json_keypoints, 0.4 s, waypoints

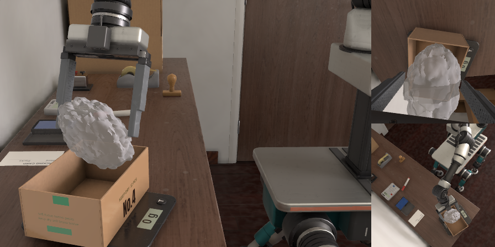R 663 407 958, 12 39 -91, -95 30 0, 118. Camera 545 1084 1210, -4 -94 -34, -100 4 1
{"arm": {"points": [647.8, 360.6, 1067.4, 728.4, 386.8, 957.9, 596.6, 428.1, 957.8]}}

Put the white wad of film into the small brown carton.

{"arm": {"points": [647.7, 360.8, 1028.6, 727.5, 387.3, 919.2, 597.7, 428.0, 919.0]}}
